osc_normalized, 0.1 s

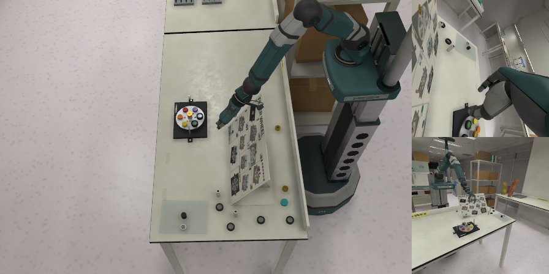R 612 199 1109, 24 -24 -94, 72 69 1, 27, tips 15 18 124, 15 75 126, 6 44 74. Base. Camera 649 1154 2565, 3 -52 -85, -100 4 -6

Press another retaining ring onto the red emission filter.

[-0.072, 0.102, 0.084, 0.004, -0.002, 0.053, 0.42, 0.000, 0.000, 0.000, 0.000, 0.000, 0.000, 0.000, 0.000, 0.000, 0.000, 0.000, 0.000]
